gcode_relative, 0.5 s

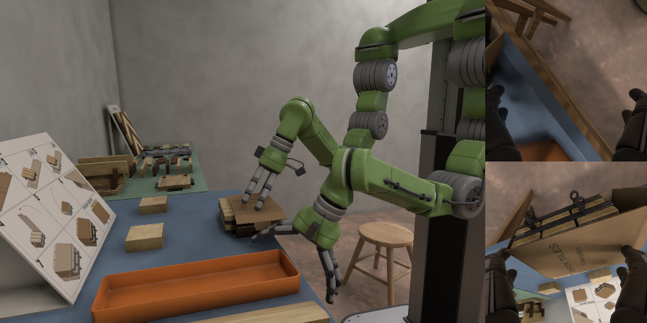R 571 -2 867, 48 -7 -88, 33 94 10, 126, tips 18 -88 138, 18 88 138, -18 88 138, -18 -88 138. L 540 203 769, 40 -25 -88, -63 62 -46, 126, tips 18 96 131, 18 -95 133, -18 -97 132, -18 95 133. Base. Camera 749 767 1125, -19 -96 -19, -98 20 -4

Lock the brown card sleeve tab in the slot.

T1 G91 G1 X-0.1 Y-0.2 Z-1.3 A-0.5 B0.5 C0.0 S126.1
T2 G91 G1 X-0.5 Y-7.9 Z0.6 A0.0 B0.0 C0.0 S125.7
